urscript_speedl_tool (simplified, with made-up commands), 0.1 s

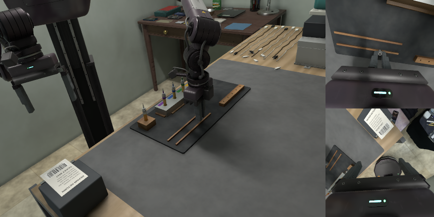R -348 319 593, 12 99 -13, -98 10 -15, 110. L 62 498 709, 0 100 0, 59 -1 81, 11. Base. Camera 539, -7 54 84, 99 13 0

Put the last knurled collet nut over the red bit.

right: speedl(in_tool([0.000, 0.000, 0.000, 0.00, 0.00, 0.00]), a=5)
right: rq_move(0)
left: speedl(in_tool([0.092, 0.206, -0.080, -0.07, 0.03, -0.30]), a=5)
left: rq_move(255)
set_base([0.000, 0.000, 0.00])
